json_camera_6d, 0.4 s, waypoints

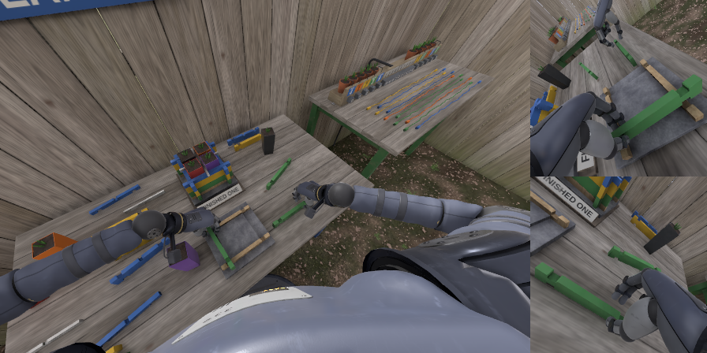R 148 105 715, 0 58 82, -58 -66 47, 28, tips 15 25 124, 23 68 125, 6 68 125, -10 40 66, -21 39 59. L -193 198 632, 4 60 80, -81 48 -32, 9, tips 15 -34 125, 24 -58 125, 7 -57 126, -10 -43 56, -22 -41 51. Base. Camera 700, 0 -58 -82
{"right": {"position": [0.148, 0.105, 0.715], "rotation": [-0.811, 0.478, -0.337, -0.585, -0.661, 0.470], "gripper": 0.028, "thumb": [0.015, 0.025, 0.124], "index": [0.023, 0.068, 0.125], "middle": [0.006, 0.068, 0.125], "ring": [-0.010, 0.040, 0.066], "little": [-0.021, 0.039, 0.059]}, "left": {"position": [-0.193, 0.198, 0.632], "rotation": [0.580, 0.641, -0.502, -0.814, 0.483, -0.323], "gripper": 0.009, "thumb": [0.015, -0.034, 0.125], "index": [0.024, -0.058, 0.125], "middle": [0.007, -0.057, 0.126], "ring": [-0.010, -0.043, 0.056], "little": [-0.022, -0.041, 0.051]}, "base": [0.000, 0.000, 0.000]}

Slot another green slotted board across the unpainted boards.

{"right": {"position": [0.148, 0.120, 0.735], "rotation": [-0.810, 0.479, -0.338, -0.586, -0.659, 0.471], "gripper": 0.014, "thumb": [0.015, 0.033, 0.124], "index": [0.023, 0.060, 0.125], "middle": [0.006, 0.059, 0.125], "ring": [-0.010, 0.040, 0.066], "little": [-0.022, 0.040, 0.058]}, "left": {"position": [-0.192, 0.204, 0.640], "rotation": [0.548, 0.667, -0.505, -0.836, 0.462, -0.297], "gripper": 0.000, "thumb": [0.016, -0.051, 0.119], "index": [0.022, -0.051, 0.122], "middle": [0.006, -0.046, 0.121], "ring": [-0.010, -0.043, 0.056], "little": [-0.021, -0.041, 0.052]}, "base": [0.000, 0.000, 0.000]}
